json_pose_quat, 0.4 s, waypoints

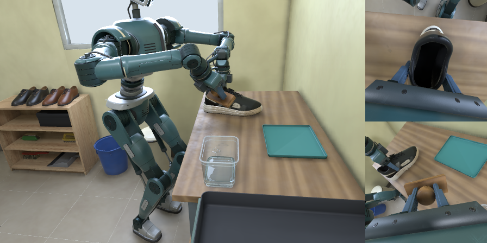R 506 -199 198, 17 63 -76, 91 -40 -13, 37. L 410 88 74, 0 1 -100, -17 99 1, 70. Base. Camera 853 -1054 517, -46 78 -42, 87 48 -7
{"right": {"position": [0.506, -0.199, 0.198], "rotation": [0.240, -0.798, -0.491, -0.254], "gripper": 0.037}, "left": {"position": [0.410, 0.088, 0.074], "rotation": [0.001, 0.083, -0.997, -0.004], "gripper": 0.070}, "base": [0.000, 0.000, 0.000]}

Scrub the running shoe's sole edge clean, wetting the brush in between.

{"right": {"position": [0.478, -0.135, 0.168], "rotation": [0.304, -0.700, -0.584, -0.276], "gripper": 0.000}, "left": {"position": [0.410, 0.087, 0.074], "rotation": [0.002, 0.084, -0.996, -0.002], "gripper": 0.061}}
